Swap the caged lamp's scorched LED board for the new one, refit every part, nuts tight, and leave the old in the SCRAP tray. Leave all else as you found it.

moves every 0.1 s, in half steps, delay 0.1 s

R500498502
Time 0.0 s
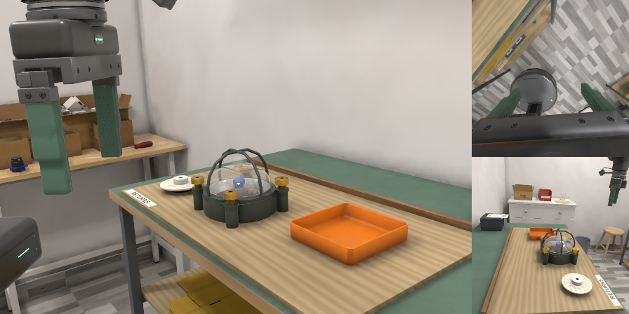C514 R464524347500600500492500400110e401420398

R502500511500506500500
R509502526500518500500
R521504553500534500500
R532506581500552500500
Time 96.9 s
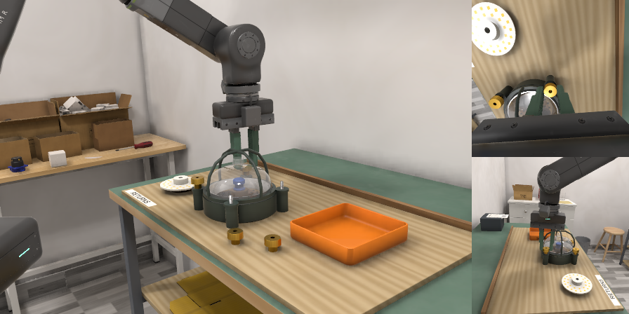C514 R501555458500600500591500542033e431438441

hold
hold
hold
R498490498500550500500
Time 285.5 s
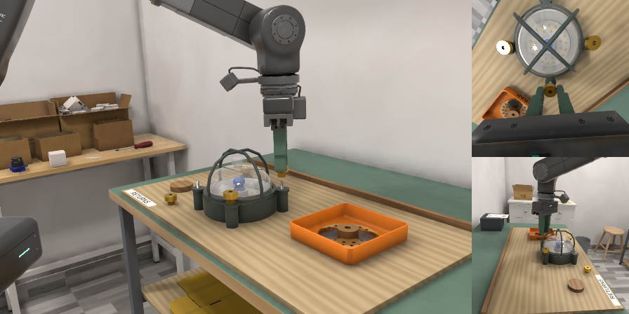C514 R517552435500600500514500599023e440441431

R498508498
hold
hold
hold
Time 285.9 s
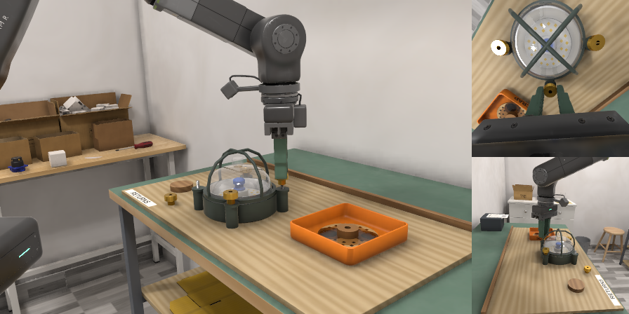C514 R517554435500600500514500599023e441442431

hold
hold
R498496500
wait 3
R498506498
R498512498500508500500
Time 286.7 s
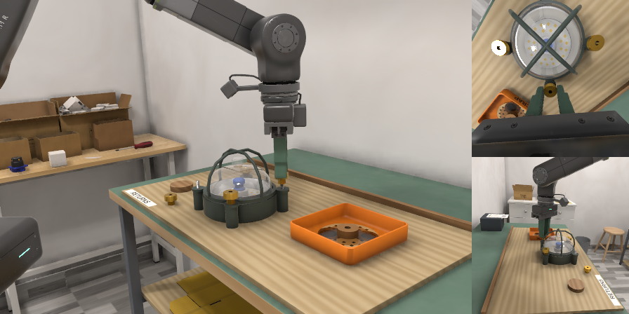C514 R517553435500600500514500599023e441442431

R498510500500548500500
R498502500500594500500
R498502500500614500500
R498502500500618500500
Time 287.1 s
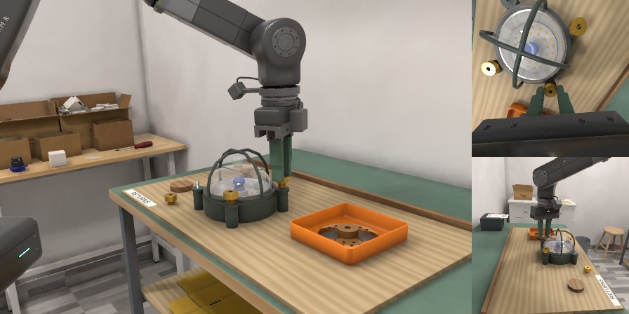C514 R517555435500600500566500575023e441442431

R498502500500618500500
R498502500500620500500
R496502499500620500500
R496502499500618500500
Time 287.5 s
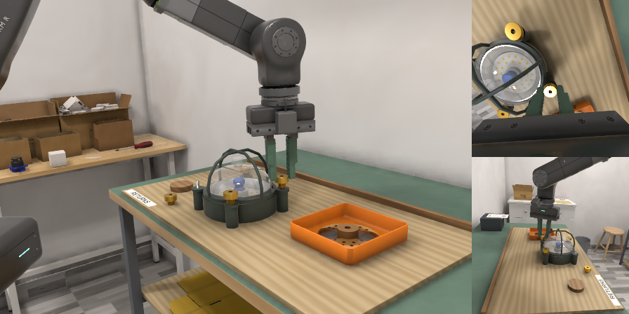C514 R517555435500600500600500507023e441442431

R496502499500618500500
R498502500502620500500
R496502499502620500500
R496502499500620500500
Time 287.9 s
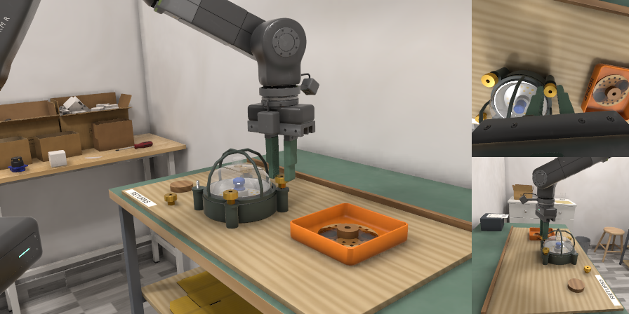C514 R517555435500600500560500420023e441442431

R498502500500618500500
R498502500502618500500
R498502500502620500500
R498500500500612500500
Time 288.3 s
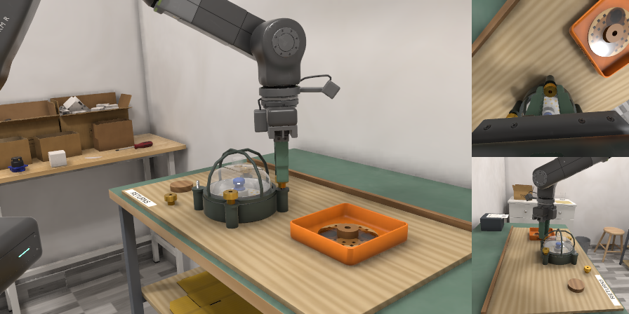C514 R517555435500600500475500403023e441443431

R498496500500570500500
R498492500
hold
hold
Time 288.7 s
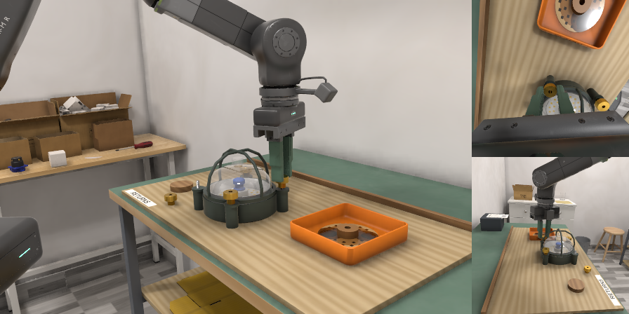C514 R517555435500600500447500415023e441442431

R498492500500500500510
R498492500500500500508
hold
hold
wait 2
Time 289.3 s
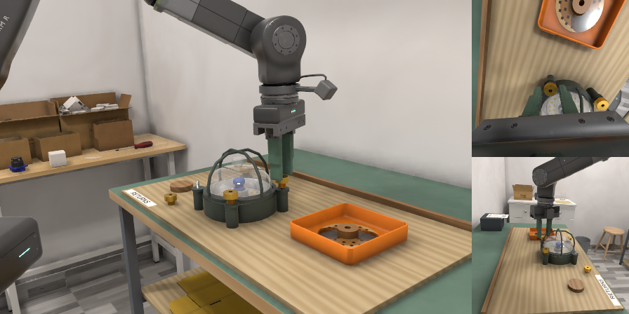C514 R517554435500600500447500415031e441442431

R498496500502476500500
R498488500500432500500
R498484500500400500500
R498488500500390500500
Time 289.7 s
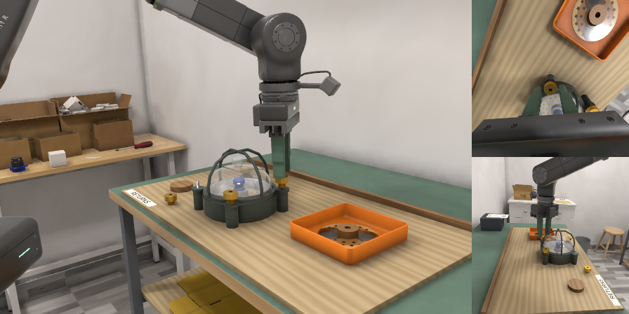C514 R517552435500600500489500401031e440442431

R498492498500390500500
R498496498500390500500
R498498500500390500500
R498498500500390500500
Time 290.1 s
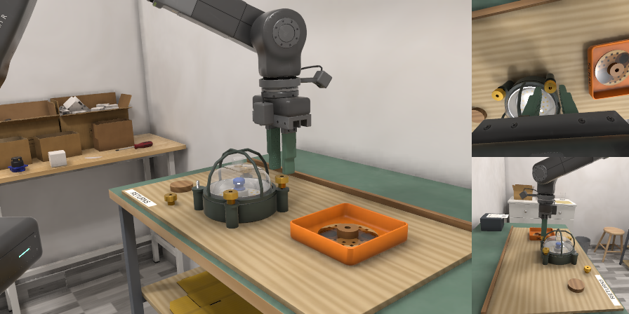C514 R517552435500600500566500425031e440441431

R498498500500390500500
R498500500500390500500
R498500500500390500500
R498500498500390498500
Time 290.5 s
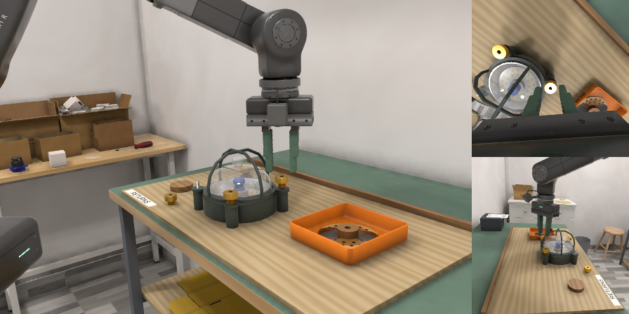C514 R517552435500600500600500498031e440441431

R498498498500390498500
R498498500500390500500
R498502500500390500500
R498506500500390500500
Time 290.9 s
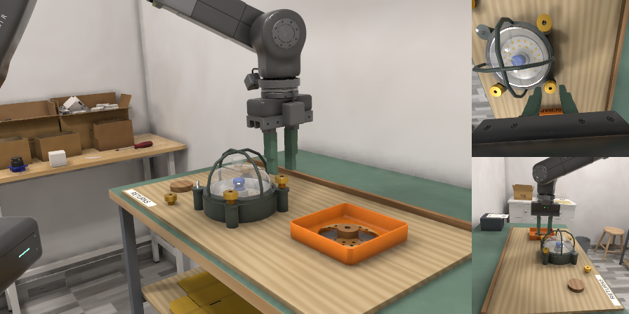C514 R517552435500600500569500573031e440441431

R498510498500390500500
R498514500500390500500
R496512499500414500469
R496506499500458500500
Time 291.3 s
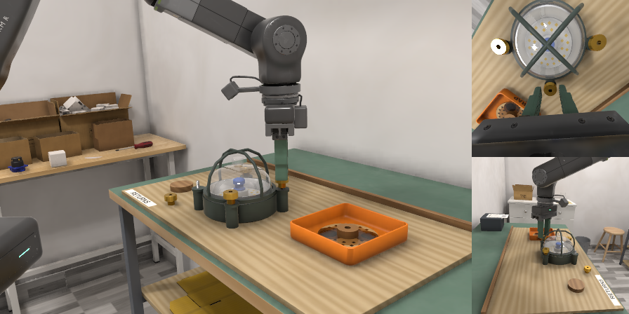C514 R517555435500600500499500600031e441442431

R498500498
hold
hold
hold
R498498500500526500500
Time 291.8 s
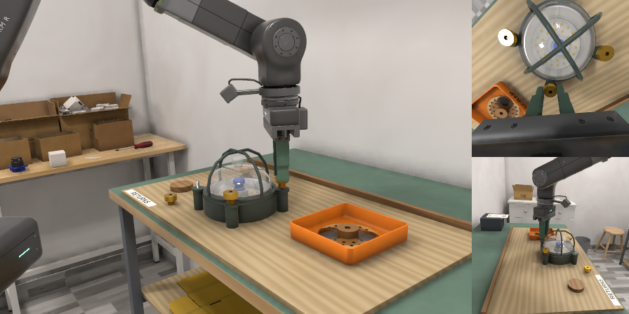C514 R517555435500600500495500600023e441443431

R498498500500570500500
R498498500500600498500
R498498500500608500500
R498498498500610500500
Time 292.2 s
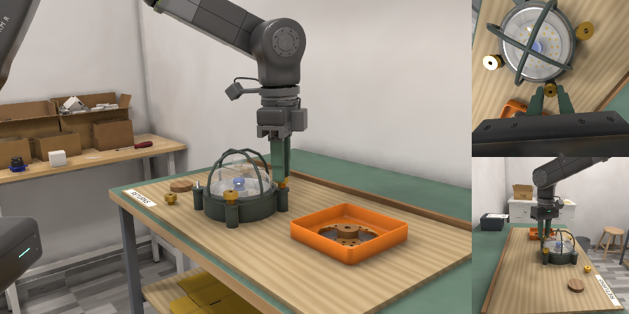C514 R517555435500600500556500583023e441443431

R498498498500610500500
R498498498500610500500
R498498498500610500500
R498498498500612500500
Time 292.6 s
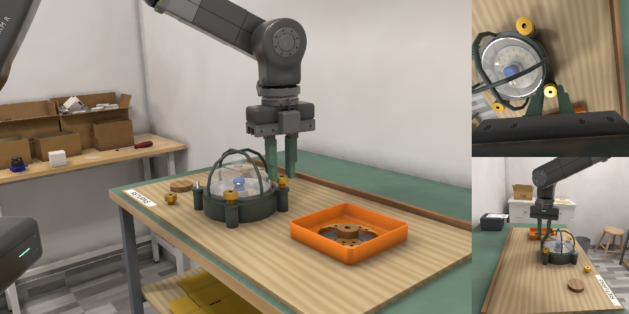C514 R517555435500600500599500514023e441443431

R498498498500612500500
R498498498498610500500
R498498498498610500500
R496498497500610500500
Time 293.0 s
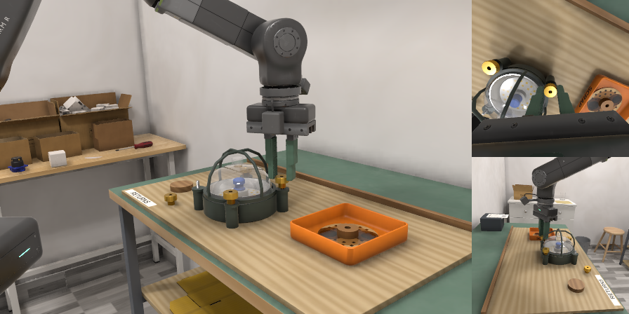C514 R517555435499600500577500436023e442443431

R496498499500610498500
R496498499498612498500
R496498499500612500500
R496498499500610502500
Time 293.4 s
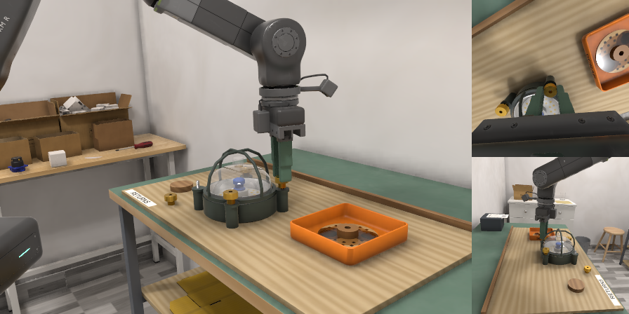C514 R517555435501600500514500401023e441442431

R496498499500610502500
R496498499500586500510
R496498499500540500508
hold
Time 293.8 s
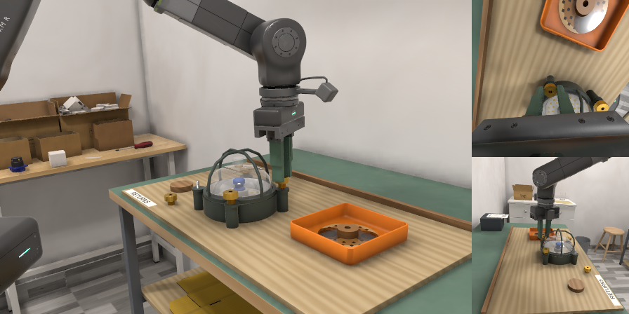C514 R517555435500600500447500415023e441442431

hold
R496498499500500500500
hold
hold
hold
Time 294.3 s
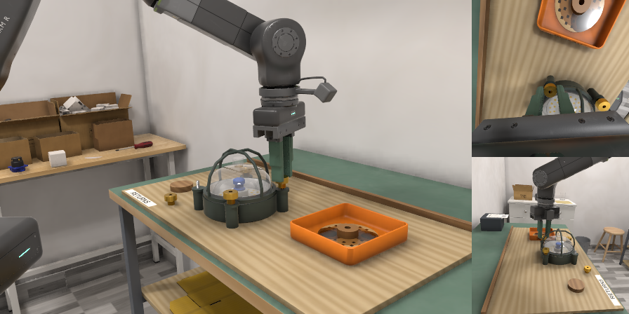C514 R517555435500600500446500416031e441442431

hold
hold
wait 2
R498492500500454500500
R498484500500406500500
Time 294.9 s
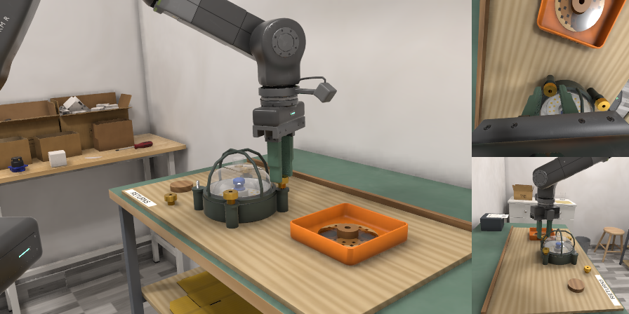C514 R517555435500600500459500409031e441442431

R498484500500390500500
R498488498500390500500
R500492498500390500500
R498496500500390500500
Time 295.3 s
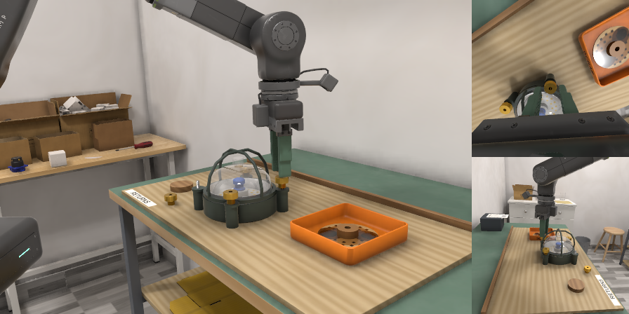C514 R517552435500600500540500408031e440441431

R498498500500390500500
R498498500500390500500
R498498500500390500500
R498498500500390500500
